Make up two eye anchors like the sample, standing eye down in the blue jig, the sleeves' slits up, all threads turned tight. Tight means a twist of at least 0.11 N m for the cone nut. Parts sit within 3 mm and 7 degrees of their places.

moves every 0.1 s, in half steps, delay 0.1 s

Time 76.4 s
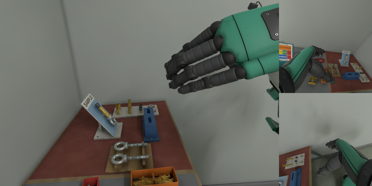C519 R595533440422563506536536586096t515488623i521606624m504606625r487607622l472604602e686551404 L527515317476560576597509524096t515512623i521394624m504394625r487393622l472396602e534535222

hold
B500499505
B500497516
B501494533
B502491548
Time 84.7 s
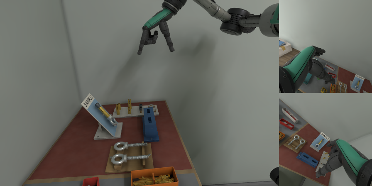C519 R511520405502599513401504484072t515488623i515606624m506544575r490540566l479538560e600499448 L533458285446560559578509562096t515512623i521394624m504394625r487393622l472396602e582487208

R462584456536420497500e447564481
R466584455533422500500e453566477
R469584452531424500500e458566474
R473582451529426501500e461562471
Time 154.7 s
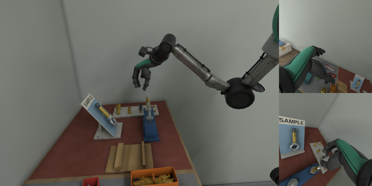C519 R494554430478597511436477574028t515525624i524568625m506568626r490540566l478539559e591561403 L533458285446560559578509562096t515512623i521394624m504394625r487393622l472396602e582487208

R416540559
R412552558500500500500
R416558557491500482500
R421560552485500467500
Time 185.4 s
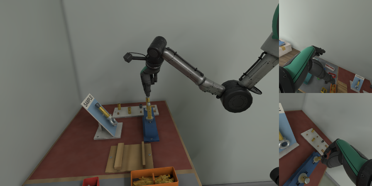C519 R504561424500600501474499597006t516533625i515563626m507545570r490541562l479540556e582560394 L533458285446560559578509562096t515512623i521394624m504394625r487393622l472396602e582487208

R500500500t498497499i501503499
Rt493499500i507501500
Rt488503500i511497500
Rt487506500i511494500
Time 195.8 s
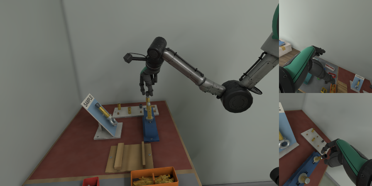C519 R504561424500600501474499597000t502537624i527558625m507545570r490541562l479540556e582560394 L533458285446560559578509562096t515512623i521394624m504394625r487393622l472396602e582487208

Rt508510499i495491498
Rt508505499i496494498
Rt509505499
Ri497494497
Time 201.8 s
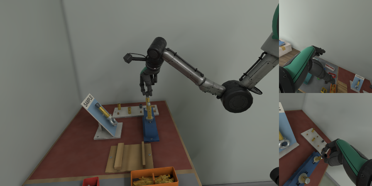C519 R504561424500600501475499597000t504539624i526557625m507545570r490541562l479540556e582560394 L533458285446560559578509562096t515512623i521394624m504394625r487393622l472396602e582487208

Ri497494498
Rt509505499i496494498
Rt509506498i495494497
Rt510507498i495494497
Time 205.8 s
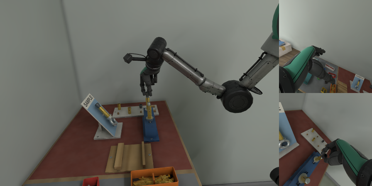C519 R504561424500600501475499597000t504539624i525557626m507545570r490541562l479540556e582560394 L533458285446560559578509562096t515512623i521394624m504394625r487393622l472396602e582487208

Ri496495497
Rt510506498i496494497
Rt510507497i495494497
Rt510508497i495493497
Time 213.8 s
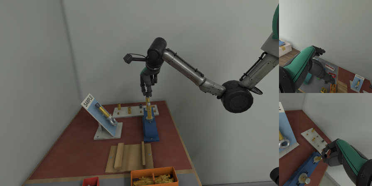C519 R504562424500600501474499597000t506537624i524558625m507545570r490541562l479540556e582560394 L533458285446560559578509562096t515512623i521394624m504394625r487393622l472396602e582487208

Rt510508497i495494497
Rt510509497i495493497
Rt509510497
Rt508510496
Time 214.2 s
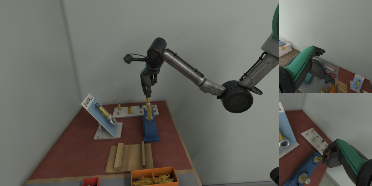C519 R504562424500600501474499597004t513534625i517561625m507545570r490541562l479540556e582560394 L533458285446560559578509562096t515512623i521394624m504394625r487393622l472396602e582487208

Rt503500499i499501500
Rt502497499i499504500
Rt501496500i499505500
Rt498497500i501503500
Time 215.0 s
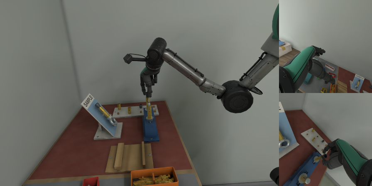C519 R504562424500600501475499597006t504533624i526563626m507545570r490541562l479540556e582560394 L533458285446560559578509562096t515512623i521394624m504394625r487393622l472396602e582487208

Rt501508500i500492499
Rt507510499i496490498
Rt508510498i495491497
Rt508506499i496494498
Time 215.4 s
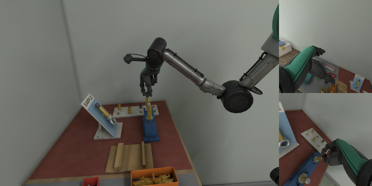C519 R504562424500600501475499597000t504539624i526556625m507545570r490541562l479540556e582560394 L533458285446560559578509562096t515512623i521394624m504394625r487393622l472396602e582487208

Rt509505499
Ri496495498
Rt510506498i496495497
Rt510507498i495494497
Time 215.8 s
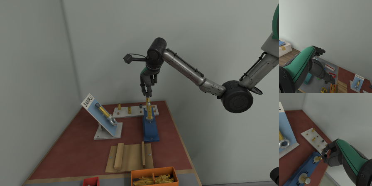C519 R504562424500600501474499597001t506536624i522559626m507545570r490541562l479540556e582560394 L533458285446560559578509562096t515512623i521394624m504394625r487393622l472396602e582487208

Rt511508497i496493497
Ri496492497
Rt509510496
hold
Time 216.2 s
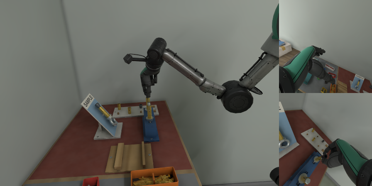C519 R504562424500600501474499597004t515534624i516561625m507545570r490541562l479540556e582560394 L533458285446560559578509562096t515512623i521394624m504394625r487393622l472396602e582487208

Rt502499499i499502500
Rt500496500i499505500
Rt499496500
Rt494498500i504503500
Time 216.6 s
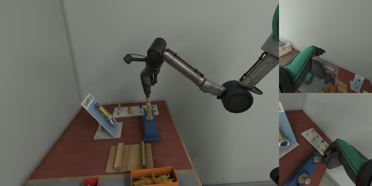C519 R504562424500600501474499597009t516531624i515565625m507545570r490541562l479540556e582560394 L533458285446560559578509562096t515512623i521394624m504394625r487393622l472396602e582487208

R500500500t489501500i509499500
Rt487505500i512495500
Rt491507500i509493500
Rt498508500i503493499
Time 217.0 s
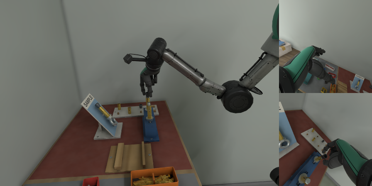C519 R504562424500600501475499597004t503534624i528561625m507545570r490541562l479540556e582560394 L533458285446560559578509562096t515512623i521394624m504394625r487393622l472396602e582487208

Rt505509499i497491498
Rt508510499i495490498
Rt509506499i496494498
Ri496494498
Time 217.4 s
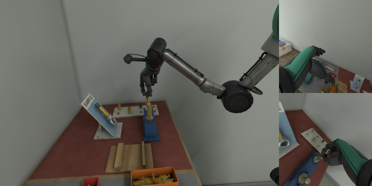C519 R504562424500600501474499597000t504539624i526556625m507545570r490541562l479540556e582560394 L533458285446560559578509562096t515512623i521394624m504394625r487393622l472396602e582487208

Rt509505499i496495498
Rt509506498i496494497
Rt510507497i496494497
Rt509508497i495493497
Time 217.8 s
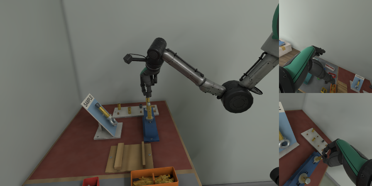C519 R504562424500600501474499597002t509535624i522559625m507545570r490541562l479540556e582560394 L533458285446560559578509562096t515512623i521394624m504394625r487393622l472396602e582487208

Rt509509497
Rt508510497i497492497
hold
Rt502500499i498502500
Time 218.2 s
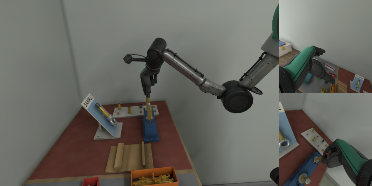C519 R504562424500600501474499597004t515534624i516561625m507545570r490541562l479540556e582560394 L533458285446560559578509562096t515512623i521394624m504394625r487393622l472396602e582487208

Rt501496499i499504500
Rt501496500i499505500
Rt497497500i502503500
Rt491500500i507500500
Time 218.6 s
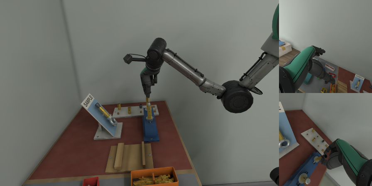C519 R504562424500600501474499597010t516530624i516566625m507545570r490541562l479540556e582560394 L533458285446560559578509562096t515512623i521394624m504394625r487393622l472396602e582487208

Rt487504500i512496500
Rt488506500i511494500
Rt495507500i505494500
Rt502509500i498492499
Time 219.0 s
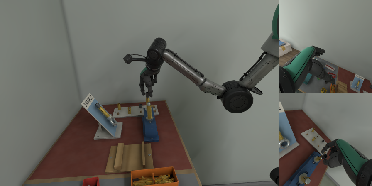C519 R504562424500600501475499597002t502535624i528560625m507545570r490541562l479540556e582560394 L533458285446560559578509562096t515512623i521394624m504394625r487393622l472396602e582487208

Rt508510499i495490498
Rt509507499
Ri497494498
Rt508505499i496494498
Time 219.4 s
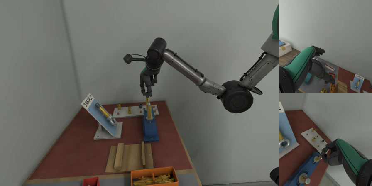C519 R504562424500600501475499597000t505538624i525557626m507545570r490541562l479540556e582560394 L533458285446560559578509562096t515512623i521394624m504394625r487393622l472396602e582487208

Rt509506498i496494497
Ri495494497
Rt510507497
Rt510508497i495493497
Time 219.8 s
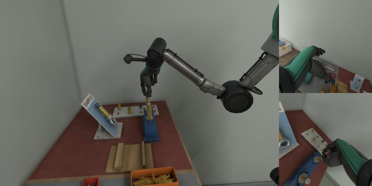C519 R504562424500600501474499597002t508535624i521559626m507545570r490541562l479540556e582560394 L533458285446560559578509562096t515512623i521394624m504394625r487393622l472396602e582487208

Rt510509497i496492497
R502500499
Rt503500500i498501500
Rt502498500i499503500
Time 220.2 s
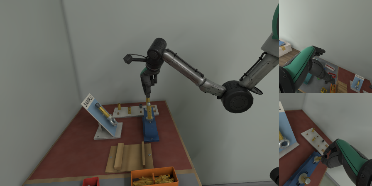C519 R504562424500600501474499597005t515533624i515561626m507545570r490541562l479540556e582560394 L533458285446560559578509562096t515512623i521394624m504394625r487393622l472396602e582487208

Rt501496500i499505500
Rt499497499i501504499
Rt493499500i505502500
Rt488502500i510498500
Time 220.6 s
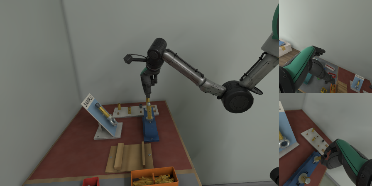C519 R504562424500600501475499597010t514530624i517566625m507545570r490541562l479540556e582560394 L533458285446560559578509562096t515512623i521394624m504394625r487393622l472396602e582487208

Rt487506500i512494500
Rt492507500i508493500
Rt500508499i501492499
Rt506510499i496491498
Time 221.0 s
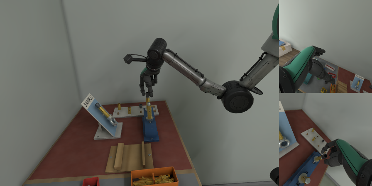C519 R504562424500600501474499597000t502537624i528559625m507545570r490541562l479540556e582560394 L533458285446560559578509562096t515512623i521394624m504394625r487393622l472396602e582487208

Rt509510498i495490497
Rt508506499i496494498
Rt508505499
Rt509505499i496494498
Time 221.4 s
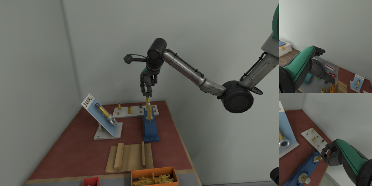C519 R504562424500600501474499597000t505538624i525557625m507545570r490541562l479540556e582560394 L533458285446560559578509562096t515512623i521394624m504394625r487393622l472396602e582487208

Rt510506498i496494497
Ri495494497
Rt510508497i495493497
Rt510509497i496492497
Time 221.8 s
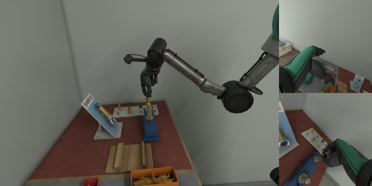C519 R504562424500600501474499597003t509535624i519560625m507545570r490541562l479540556e582560394 L533458285446560559578509562096t515512623i521394624m504394625r487393622l472396602e582487208

Rt509510497
Rt508511497
Rt503500499i498502500
Rt501496499i498505500
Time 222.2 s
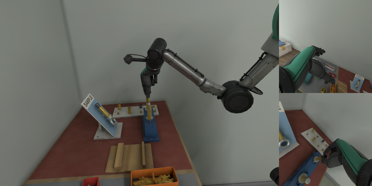C519 R504562424500600501474499597005t516533625i516562625m507545570r490541562l479540556e582560394 L533458285446560559578509562096t515512623i521394624m504394625r487393622l472396602e582487208

hold
R500500500t496497500i503503500
Rt490501500i509499500
Rt487505500i512496500
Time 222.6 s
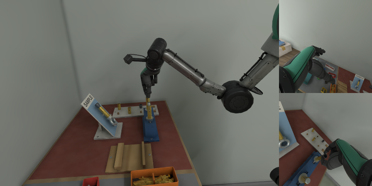C519 R504562424500600501475499597010t512530624i519566625m507545570r490541562l479540556e582560394 L533458285446560559578509562096t515512623i521394624m504394625r487393622l472396602e582487208

Rt489506500i510494500
Rt496507500i503493499
Rt504509499i498491498
Rt508510499i495490498
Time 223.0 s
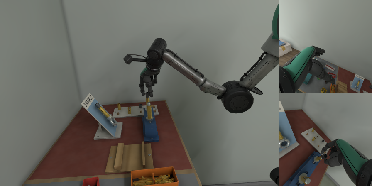C519 R504562424500600501475499597000t503538624i527557625m507545570r490541562l479540556e582560394 L533458285446560559578509562096t515512623i521394624m504394625r487393622l472396602e582487208

Rt509506500i496494499
hold
Rt508506499i496495498
Rt509506498i496494497
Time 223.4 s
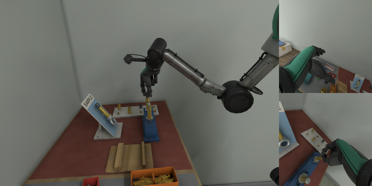C519 R504562424500600501474499597000t505537625i524557626m507545570r490541562l479540556e582560394 L533458285446560559578509562096t515512623i521394624m504394625r487393622l472396602e582487208

Rt510507497i496494497
Rt510508497i495493497
Rt510509497
Rt509510497i496492497
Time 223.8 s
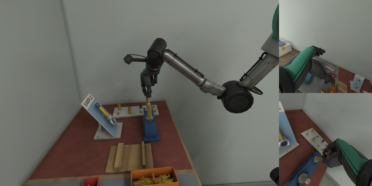C519 R504562424500600501474499597004t510534624i518561625m507545570r490541562l479540556e582560394 L533458285446560559578509562096t515512623i521394624m504394625r487393622l472396602e582487208

hold
Rt504500500i498501500
Rt502497499i499503500
Rt501496499i499505500
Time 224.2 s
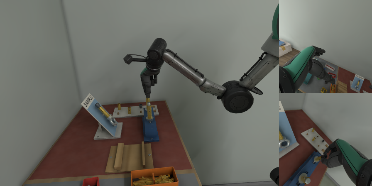C519 R504562424500600501474499597007t516532625i515563626m507545570r490541562l479540556e582560394 L533458285446560559578509562096t515512623i521394624m504394625r487393622l472396602e582487208

Rt498497500i501503500
Rt493499500i507501500
Rt488503500i511497500
Rt488506500i512494500
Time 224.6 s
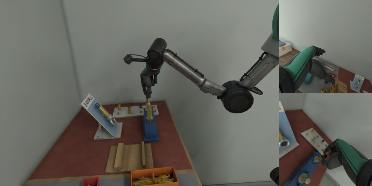C519 R504562424500600501475499597009t509531624i522565626m507545570r490541562l479540556e582560394 L533458285446560559578509562096t515512623i521394624m504394625r487393622l472396602e582487208

Rt493507500i506493500
Rt501509500i500492499
Rt506510499i495490498
Rt508510498i495491497
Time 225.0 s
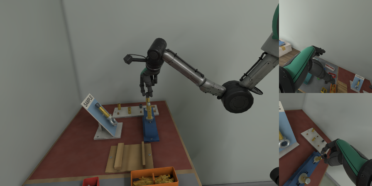C519 R504562424500600501475499597000t504539624i526556625m507545570r490541562l479540556e582560394 L533458285446560559578509562096t515512623i521394624m504394625r487393622l472396602e582487208

Rt508506499i496494498
Rt509505499
Ri496495497
Rt510506498i496494497
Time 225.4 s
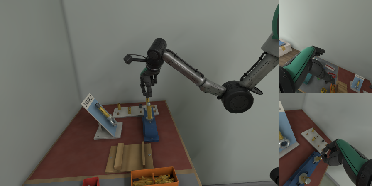C519 R504562424500600501474499597000t506537624i524558626m507545570r490541562l479540556e582560394 L533458285446560559578509562096t515512623i521394624m504394625r487393622l472396602e582487208

Rt510507497i495494497
Rt510508497i495493497
Rt510509497i496492497
Rt509510497
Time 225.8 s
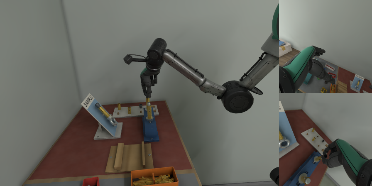C519 R504562424500600501474499597004t512534624i517561625m507545570r490541562l479540556e582560394 L533458285446560559578509562096t515512623i521394624m504394625r487393622l472396602e582487208

hold
Rt502499499i499502500
Rt501496499i499505500
Rt499496500
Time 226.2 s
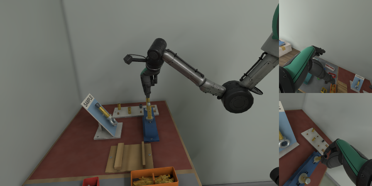C519 R504562424500600501474499597007t517532624i515563625m507545570r490541562l479540556e582560394 L533458285446560559578509562096t515512623i521394624m504394625r487393622l472396602e582487208

R500500500t494498500i504503500
Rt489501500i510499500
Rt487505500i512495500
Rt491507500i509493500
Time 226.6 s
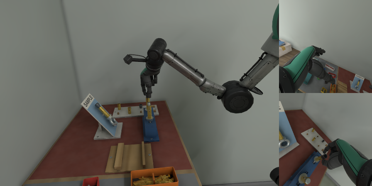C519 R504562424500600501475499597008t506532624i525564625m507545570r490541562l479540556e582560394 L533458285446560559578509562096t515512623i521394624m504394625r487393622l472396602e582487208

Rt498508500i502493499
Rt505509499i497491498
Rt508510498i495490497
Rt508506499i496494498
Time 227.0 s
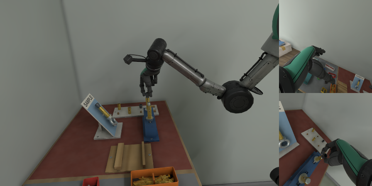C519 R504562424500600501475499597000t504539624i526557625m507545570r490541562l479540556e582560393 L533458285446560559578509562096t515512623i521394624m504394625r487393622l472396602e582487208

Rt508505499i496494498
Rt508505499i496494498
Rt509506498i496494497
Rt510507498i496494497
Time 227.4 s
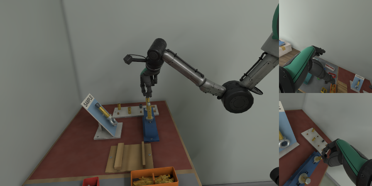C519 R504562424500600501474499597000t506536624i523558625m507545570r490541562l479540556e582560393 L533458285446560559578509562096t515512623i521394624m504394625r487393622l472396602e582487208

Rt510508497i495494497
Rt510509497i495493497
Rt509510497
Ri499491498
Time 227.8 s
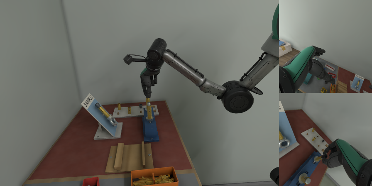C519 R504562424500600501474499597004t514534624i516561625m507545570r490541562l479540556e582560393 L533458285446560559578509562096t515512623i521394624m504394625r487393622l472396602e582487208

Rt502500499i499501500
Rt501496499i499504500
Rt501496500i499505500
Rt497497500i502503500
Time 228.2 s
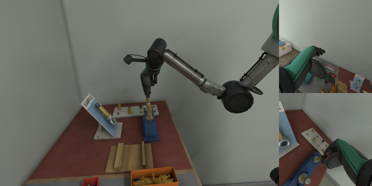C519 R504562424500600501474499597009t516531624i515565625m507545570r490541562l479540556e582560393 L533458285446560559578509562096t515512623i521394624m504394625r487393622l472396602e582487208

Rt491500500i507500500
Rt487504500i512496500
Rt488506500i511494500
Rt495507500i505493500
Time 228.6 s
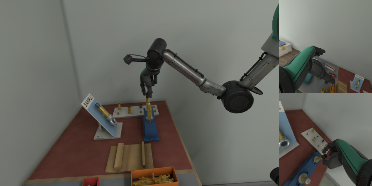C519 R504562424500600501475499597005t503533624i527562626m507545570r490541562l479540556e582560394 L533458285446560559578509562096t515512623i521394624m504394625r487393622l472396602e582487208

Rt503509499i499492498
Rt508510499i495490498
Rt509507499i495493498
hold
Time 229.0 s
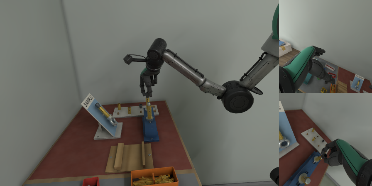C519 R504562424500600501475499597000t505539624i526557625m507545570r490541562l479540556e582560393 L533458285446560559578509562096t515512623i521394624m504394625r487393622l472396602e582487208

Rt508506499
Rt509506498i497494497
Rt510507498i496494497
Rt510507497i495494497
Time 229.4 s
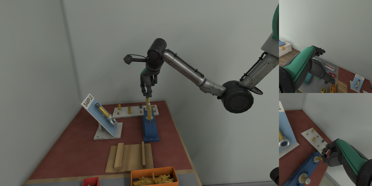C519 R504562424500600501474499597001t507536624i523559625m507545570r490541562l479540556e582560394 L533458285446560559578509562096t515512623i521394624m504394625r487393622l472396602e582487208

Rt510508497i495493497
Rt510509497i496492497
hold
Rt504500500i498501500
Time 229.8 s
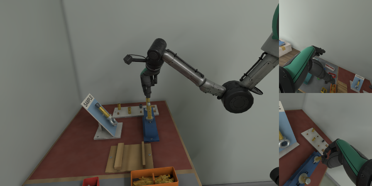C519 R504562424500600501474499597004t515534624i517561625m507545570r490541562l479540556e582560393 L533458285446560559578509562096t515512623i521394624m504394625r487393622l472396602e582487208

Rt502498499i499503500
Rt501496500i499505500
Rt499497500
Rt493498500i505501500
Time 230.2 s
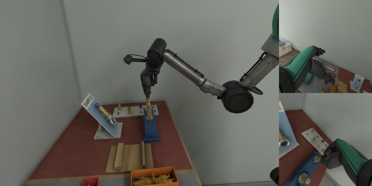C519 R504562424500600501474499597010t516530624i515566625m507545570r490541562l479540556e582560393 L533458285446560559578509562096t515512623i521394624m504394625r487393622l472396602e582487208

Rt488502500i510497500
Rt487506500i512494500
Rt492507500i508494500
Rt499508499i501493499
